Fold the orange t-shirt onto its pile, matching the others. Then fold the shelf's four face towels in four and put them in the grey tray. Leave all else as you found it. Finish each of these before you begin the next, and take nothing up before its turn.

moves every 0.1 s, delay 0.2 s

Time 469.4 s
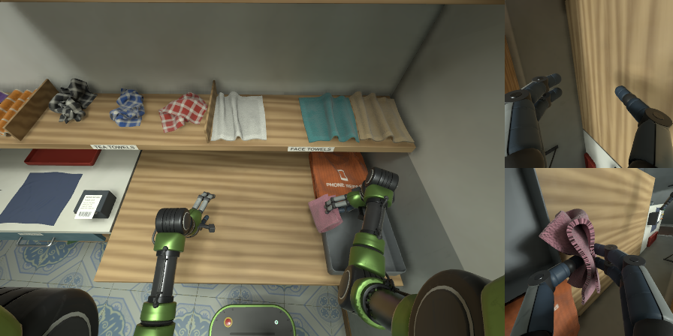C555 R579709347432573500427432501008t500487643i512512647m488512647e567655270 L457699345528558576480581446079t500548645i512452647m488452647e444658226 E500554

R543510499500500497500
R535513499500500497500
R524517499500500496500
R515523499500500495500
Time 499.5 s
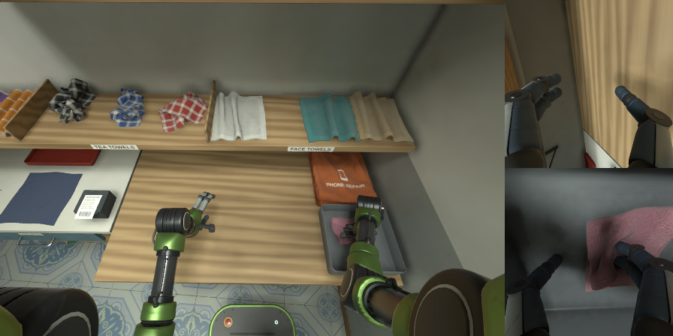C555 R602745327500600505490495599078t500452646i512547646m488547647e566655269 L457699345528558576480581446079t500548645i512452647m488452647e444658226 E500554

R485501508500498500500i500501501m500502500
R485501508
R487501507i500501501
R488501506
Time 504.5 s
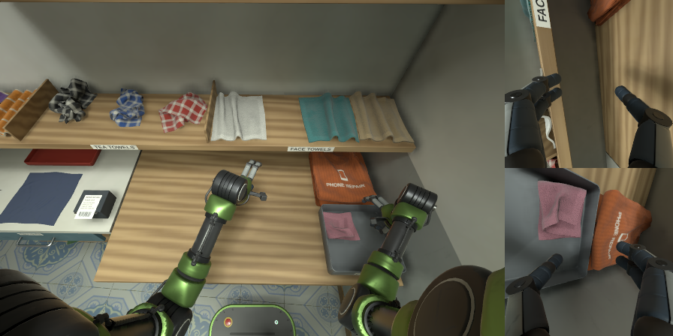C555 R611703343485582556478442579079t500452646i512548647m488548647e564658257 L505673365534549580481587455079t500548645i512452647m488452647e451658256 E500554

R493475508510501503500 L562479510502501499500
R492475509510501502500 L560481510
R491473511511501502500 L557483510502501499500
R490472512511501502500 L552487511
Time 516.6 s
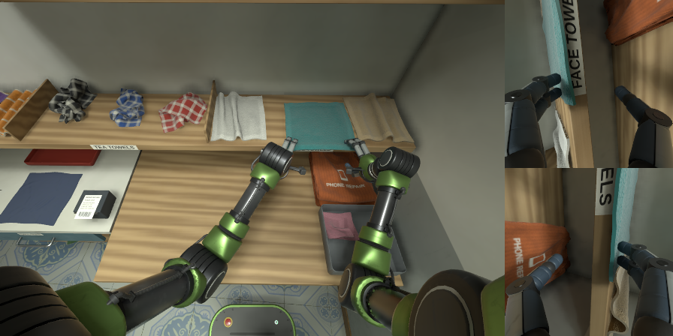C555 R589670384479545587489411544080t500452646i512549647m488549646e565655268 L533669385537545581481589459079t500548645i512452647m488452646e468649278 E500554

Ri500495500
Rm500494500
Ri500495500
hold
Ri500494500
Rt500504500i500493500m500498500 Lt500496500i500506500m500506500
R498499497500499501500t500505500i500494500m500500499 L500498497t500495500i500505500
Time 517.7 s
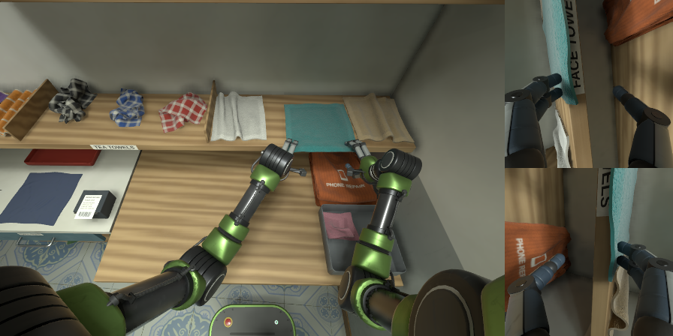C555 R589669383478545586489411544075t500456646i512548646m488549646e565656267 L533669384537545581481589459072t500544645i512454647m488455647e468650277 E500554

R498494494t500505500 L500495494t500495500i500505500m500505500
R498494494t500505500 L499494494t500495500i500505500m500505500
R499494495t500505500 L500494494t500495500i500505500m500505500
R499494497t500505500 L500495496t500495500i500505500m500505500
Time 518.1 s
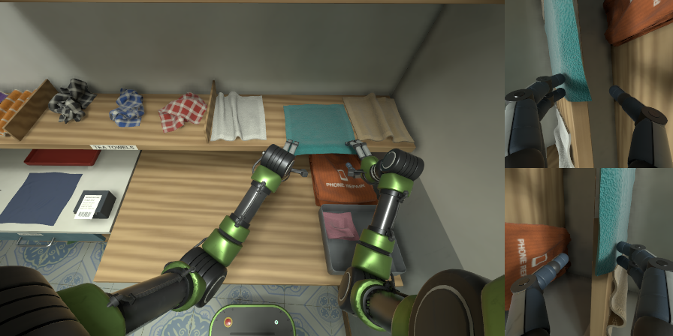C554 R589665381478545586489411544069t500462646i512547646m488549647e565653266 L534665382536545581482589459062t500538645i512459647m488459647e468647276 E500554

R499495498t500505500 L500495498t500495500i500505500m500505500
R498495500t500505500 L499495500t500495500i500505500m500505500
R498495501t500505500 L499495501t500495500i500505500m500505500
R498495501t500505500 L499495501t500495500i500505500m500505500
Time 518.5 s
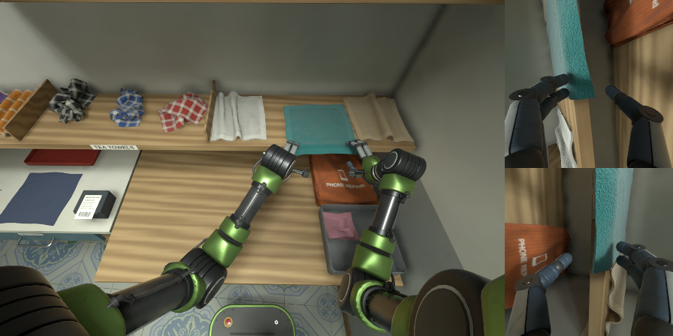C555 R588666380478545586489411544063t500468646i512547646m488549647e565656266 L534666381536545581482589459051t500532646i512464647m488465647e468650276 E500554

R498495501t500505500 L500495501t500495500i500505500m500505500
R498495501t500505500 L500495501t500495500i500506500m500505500
R498495501t500505500 L500495500t500495500i500506500m500505500
R499495500t500505500 L500495500t500495500i500506500m500505500
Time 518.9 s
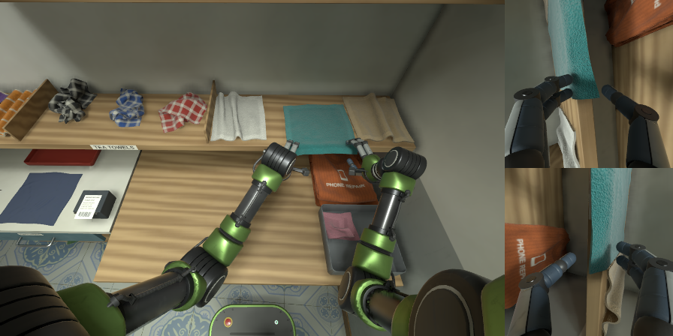C554 R589663381478545586489411544058t500473646i512547646m488549647e565653267 L534662382536545581482589459041t500527646i512469647m488469647e468647277 E500554

R499495500t500505500 L500495501t500495500i500506500m500505500
R499495500t500505500 L500495501t500495500i500506500m500505500
R498495501t500505500 L499495501t500495500i500506500m500505500
R498495501t500505500 L499495501t500495500i500506500m500505500
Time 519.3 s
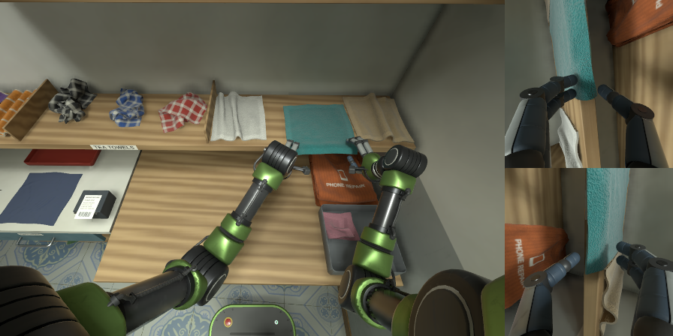C554 R588661382478545586489411544052t500480646i512547646m488549647e566653268 L535661382536545581482589459027t500520646i512477647m488476647e469647278 E500554

R498495501t500505500 L499495501t500495500i500506500m500505500
R498495501t500505500 L500495500t500495500i500506500m500505500
R498495501t500505500 L500496500t500495500i500506500m500505500
R498495501t500505500 L500496500t500495500i500506500m500505500
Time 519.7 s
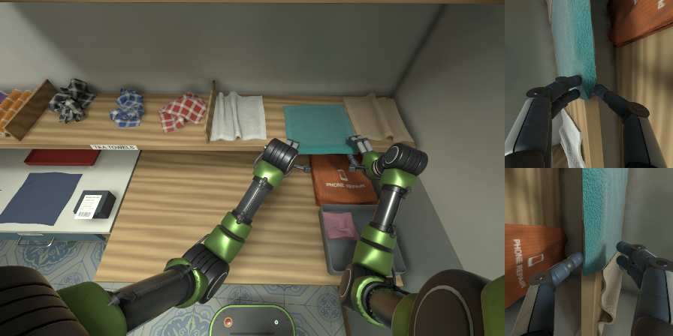C554 R588660382478545586489411544046t500485646i512547646m488549647e566652269 L535659383536545581482589459015t500515646i512483647m488481647e470646278 E500554

R499495501t500506500 L499496500t500494500i500507499m500505500
R499496500t500506500 L499497500t500494500i500507499m500505500
Rt500506500 L499497500t500494499i500507499m500505500
Rt500506500 Lt500493499i500507499m500506500
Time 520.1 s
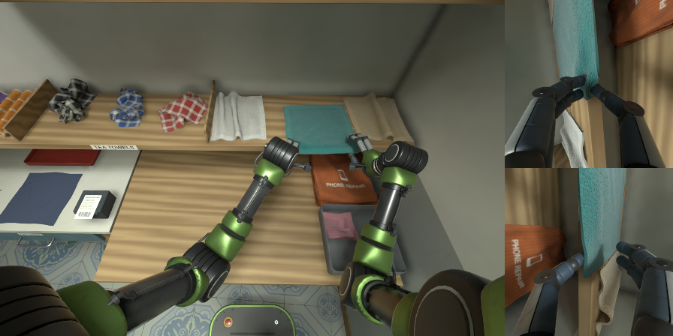C554 R588659383478545586489411544040t500492646i512547646m488549647e566652270 L535658383536545581482589459005t500510646i512488647m488487647e470646279 E500554

Rt500504498i500496500m500497500 Lt500497499i500503499m500506500
Rt500513492i500486499m500487499 Lm500507499
Rt500501500i500495500m500496500 Lm500508499
Ri500495500m500495500 Lm500508498
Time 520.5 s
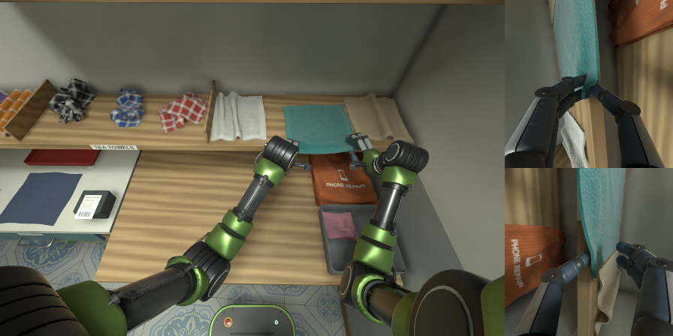C554 R588658383478545586489411544031t500498645i512546646m488548647e566652270 L535658384536545581482589459003t500509647i512488648m488490648e470646279 E500554

Rt500495504i500495501m500495500 Lm500506498
Ri500495501m500495500 Lt500483492i500514494m500513494
Ri500495501m500495500 Lt500471483i500523489m500522488
Ri500495500m500495500 Lt500464474i500530483m500530482
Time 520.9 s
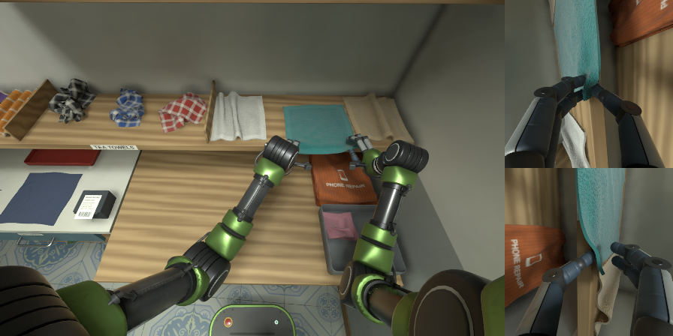C554 R588658383478545586489411544022t500499645i512537647m488539647e566652270 L535658384536545581482589459002t500510647i512488648m488492648e470646279 E500554

Ri500495500m500495500
Ri500494500m500495500 L498501498499500500500t500467476m500529483
Ri500494500m500495500
R498498499i500494500m500495500
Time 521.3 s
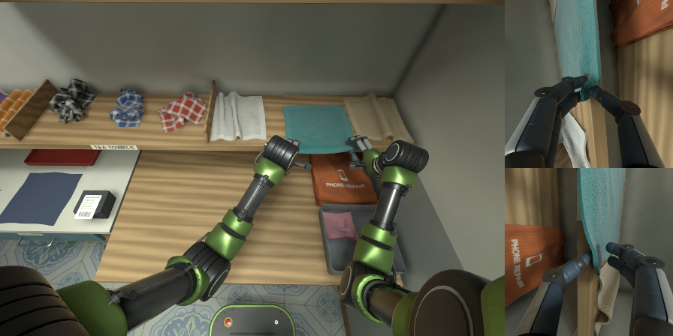C555 R587661383478545586489411544017t500499645i512531647m488534647e566655270 L535660384536545582482589459000t500506645i512490647m488493647e470648279 E500554

Ri500494500m500495500
Ri500494500m500495500
Ri500494500m500495500
Ri500494500m500495500
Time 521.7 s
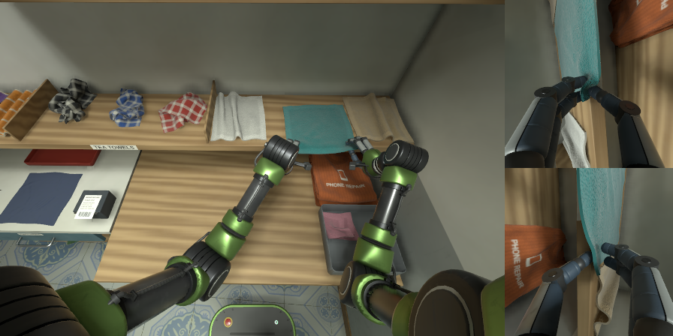C555 R587661383478545586489411544011t500499645i512524647m488528647e566655270 L535660384536545582482589459000t500506645i512490647m488493647e470648279 E500554

Ri500494500m500495500
Ri500494500m500495500
Ri500494500m500495500
Ri500494500m500495500
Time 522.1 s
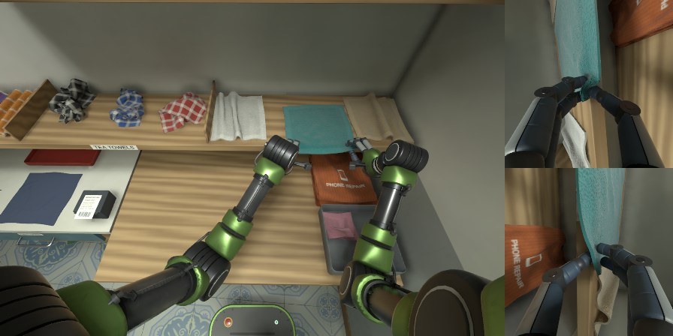C555 R587661383478545586489411544004t500499645i512518647m488523647e566655270 L535660384537545581482589459000t500506645i512490647m488493647e470648279 E500554

Ri500493499m500494500
Ri500493499m500494500
Ri500492499m500494500
Ri500492499m500493499
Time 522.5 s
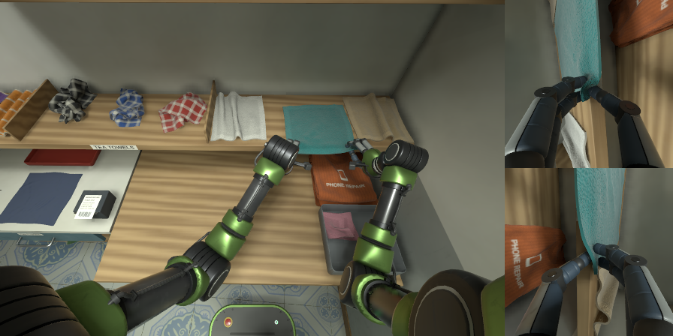C555 R587661383478545586489411544002t500497646i512514648m488518647e566655270 L535660384537545581482589459000t500506645i512490647m488493647e470648279 E500554

Ri500491499m500493499
Ri500496498m500493499
Rm500493499
Rm500492499
Rm500492498
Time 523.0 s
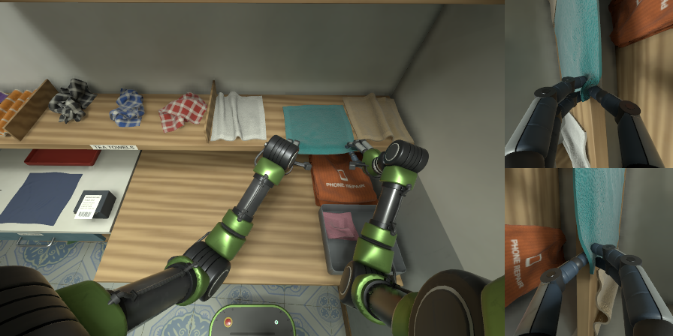C555 R587661383478545586489411544001t500495647i512511649m488513648e566655270 L535660384536545582482589459000t500506645i512490647m488493647e470648279 E500554

Rm500491498
Rt500513493i500489495m500489495
Rt500525485i500479490m500479490
Rt500535474i500471484m500471483
Rt500535474i500470484m500470483
hold
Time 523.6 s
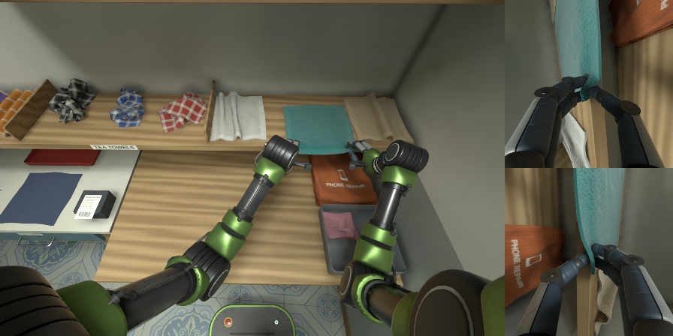C555 R587661383478545586489411544000t500496646i512511647m488510648e566655270 L535660384536545581482589459000t500506645i512490646m488493647e470648279 E500554

Ri500472485
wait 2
R498498495 L499500495
R498497491 L499499490500500500500
R498494484 L498497483
